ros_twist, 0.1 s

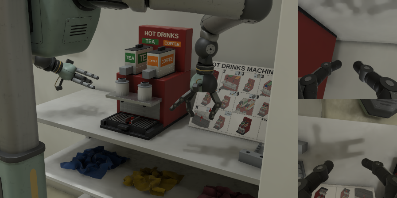R 441 -318 149, 0 0 -100, -25 97 1, 50, tips 0 -34 145, 23 103 129, 0 33 147, -23 103 129. L 521 322 144, 78 -36 -51, 35 93 -12, 20, tips 0 20 145, 23 -99 132, 0 -18 147, -23 -103 129. Base. Camera -630 -861 576, 77 56 -30, 59 -81 2

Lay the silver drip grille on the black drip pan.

finished: true
